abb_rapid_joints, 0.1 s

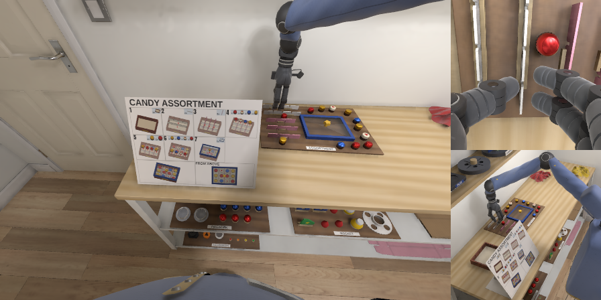R joints 116 18 -131 79 -67 35 -35, 890 -160 68, -11 -1 -99, -99 -3 11, 13, tips 0 -19 177, 15 17 178, -15 17 178. Torso joints 520. Base. Camera 135 5 553, 66 8 -75, 11 -99 0
MoveAbsJ [116.3,18.1,-130.9,78.6,-67.1,35.1,-35.1], vmax, fine, tool0;
g_MoveTo 13.4;
Set_thumb [0.0,-18.7,176.6];
Set_index [15.2,17.2,178.2];
Set_middle [-15.2,17.2,178.2];
Set_torso [519.6];
Set_base [0.0,0.0,0.0];

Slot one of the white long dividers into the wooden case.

MoveAbsJ [114.9,18.2,-130.9,78.7,-66.3,34.0,-35.2], vmax, fine, tool0;
g_MoveTo 13.5;
Set_thumb [0.0,-18.5,176.1];
Set_index [15.2,16.8,178.0];
Set_middle [-15.2,16.8,178.0];
Set_base [0.1,-0.2,0.0];
